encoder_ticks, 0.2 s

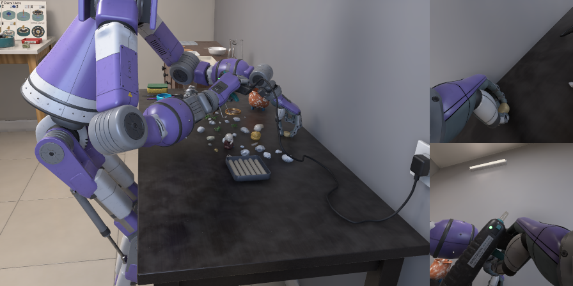R joints 19 43 -46 125 -101 -25 140, 396 -16 189, 63 66 -40, 49 5 87, 25, tips 15 18 124, 21 62 126, 5 55 124, -12 62 121. L joints 58 11 -40 76 15 -61 22, 595 43 15, 0 0 -100, -97 25 0, 17, tips 15 -31 124, 24 -63 126, 6 -61 125, -10 -40 61. Torso joints 437. Base. Camera 131 -1159 506, 16 91 -39, 99 -16 3
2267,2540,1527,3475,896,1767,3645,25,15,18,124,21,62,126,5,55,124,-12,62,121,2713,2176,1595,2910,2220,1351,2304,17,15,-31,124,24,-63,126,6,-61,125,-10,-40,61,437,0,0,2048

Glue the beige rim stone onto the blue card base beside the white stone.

2266,2540,1529,3477,901,1769,3642,10,17,29,123,21,57,124,5,55,124,-12,62,121,2714,2175,1594,2909,2221,1350,2303,2,17,-43,121,22,-54,123,6,-57,123,-10,-40,59,437,0,0,2048
